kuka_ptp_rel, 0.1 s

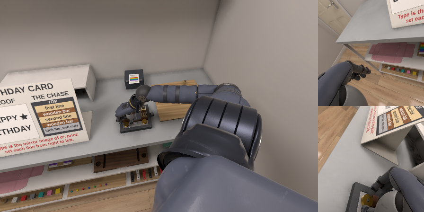R joints -7 61 -11 106 64 -45 -11, 449 -367 34, 0 0 -100, 89 45 0, 10, tips 15 29 124, 15 65 126, 7 44 68, -10 41 60, -21 40 54. L joints 57 46 -71 95 38 -62 54, 611 227 99, 0 0 -100, -100 0 0, 96, tips 15 12 123, 21 -106 124, 4 -106 125, -13 -107 122, -28 -104 102. Torso joints 796. Base. Head -60 48. Camera 89 -68 656, 33 -58 -75, -87 -50 0

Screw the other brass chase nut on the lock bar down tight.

R: PTP_REL {A1 0.09, A2 -0.13, A3 -0.13, A4 -0.17, A5 -0.04, A6 0.05, A7 -0.12}
R: GRIP(0.0)
R: SET_thumb({thumb_x 2.0, thumb_y 13.0, thumb_z -8.0})
R: SET_index({index_x 3.0, index_y -12.0, index_z -8.0})
R: SET_ring({ring_x 0.1, ring_y 1.0, ring_z -0.4})
R: SET_little({little_x 0.0, little_y 1.5, little_z -1.3})
L: PTP_REL {A1 0.01, A2 -0.03, A3 0.00, A4 -0.06, A5 0.01, A6 0.01, A7 -0.03}
